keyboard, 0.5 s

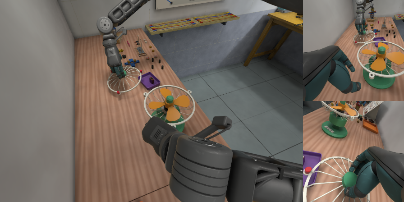R -163 466 587, 12 99 5, 16 3 -99, 39, tips 15 14 124, 24 67 125, 7 68 126, -10 40 59. L 38 375 191, 26 91 32, 78 0 -62, 18, tips 15 -24 125, 15 -70 125, 6 -43 74, -10 -40 66. Base. Camera 560, -1 76 64, 100 1 0

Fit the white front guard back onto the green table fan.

R> d49 r100 s54 k1 q3 j1 x14 ring 0 2 -3 L> x1
